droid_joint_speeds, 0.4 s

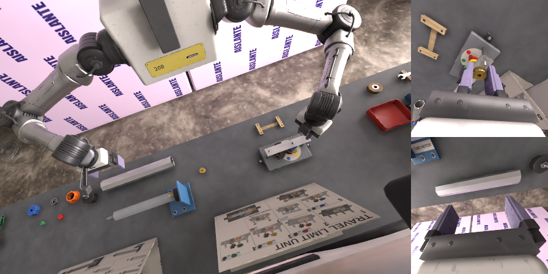R joints 5 76 -12 138 -104 96 -131, 316 -371 223, 0 0 -100, 0 -100 0, 94. L joints 32 66 -46 117 67 -89 156, 408 368 140, 0 0 -100, 92 40 0, 25. Torso joints 446. Base. Camera 659 24 851, -46 -3 -89, 28 94 -18

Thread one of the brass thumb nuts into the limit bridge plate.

[0.01, -0.01, 0.00, 0.00, 0.00, 0.01, 0.00, 0.00, -0.01, -0.03, 0.00, -0.09, -0.02, 0.02, 0.02, 1.00, 0.000, 0.000, 0.000, 0.000]
